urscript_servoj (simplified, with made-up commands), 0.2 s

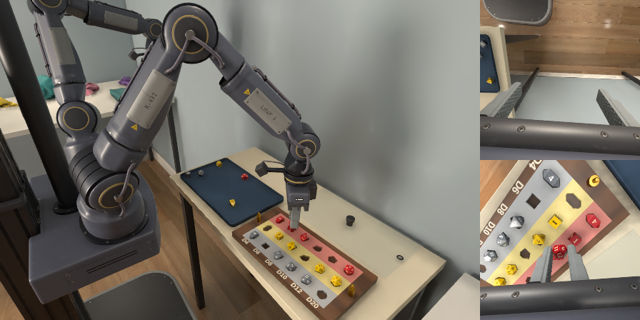R joints -8 36 -40 98 5 44 9, 447 -374 856, 0 0 -100, 60 80 0, 22. L joints -12 2 -20 103 -20 73 -3, 371 329 1039, 0 0 -100, 0 100 0, 110. Torso joints 486. Base. Camera 32 -793 1363, 46 74 -49, 84 -53 -2
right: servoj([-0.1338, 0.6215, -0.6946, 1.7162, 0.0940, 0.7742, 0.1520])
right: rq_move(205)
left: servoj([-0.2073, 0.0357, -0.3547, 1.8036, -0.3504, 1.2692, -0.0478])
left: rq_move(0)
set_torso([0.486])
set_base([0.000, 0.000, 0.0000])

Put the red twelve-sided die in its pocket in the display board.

right: servoj([0.0030, 0.6643, -0.6817, 1.5710, 0.1377, 0.8374, 0.1170])
right: rq_move(255)
set_base([0.000, 0.000, 0.0002])
